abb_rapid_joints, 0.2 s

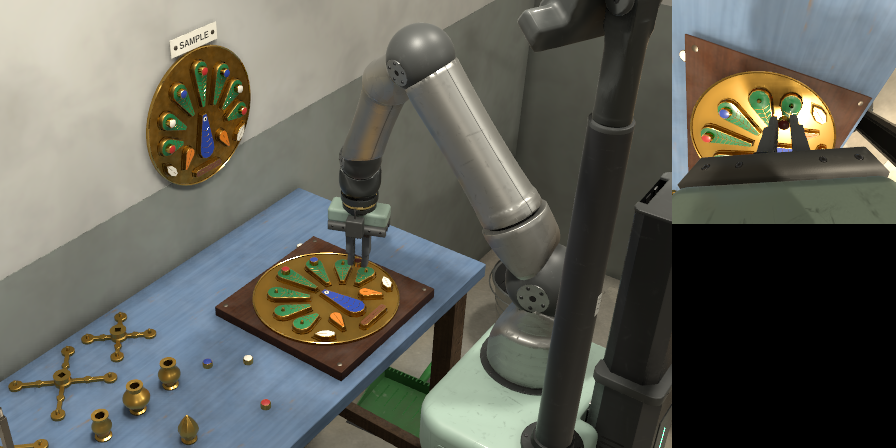R joints -8 32 -27 121 26 33 30, 459 -107 73, 0 0 -100, -93 -38 0, 16. Torso joints 486. Camera -382 1093 1124, 50 -67 -55, -80 -60 0
MoveAbsJ [-8.0,32.0,-26.6,120.7,26.5,32.8,30.0], vmax, fine, tool0;
g_MoveTo 16.0;
Set_torso [485.6];

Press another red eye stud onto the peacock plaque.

MoveAbsJ [-5.1,32.7,-26.0,121.1,26.9,31.7,27.3], vmax, fine, tool0;
g_MoveTo 0.0;
